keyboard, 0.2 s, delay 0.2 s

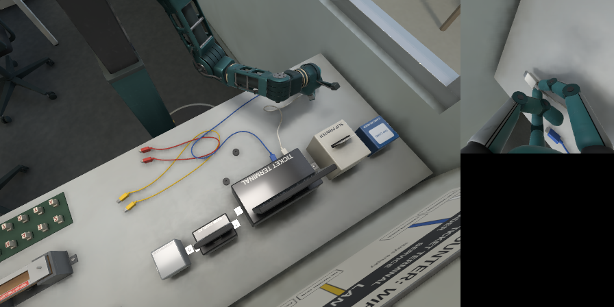R 254 751 549, 41 84 35, -72 53 -44, 16, tips 0 29 104, 10 6 151, -7 4 150. Base. Camera 798, -4 93 37, 100 5 0

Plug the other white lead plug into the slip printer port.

> a2 r12 s3 k1 e4 l6 x15
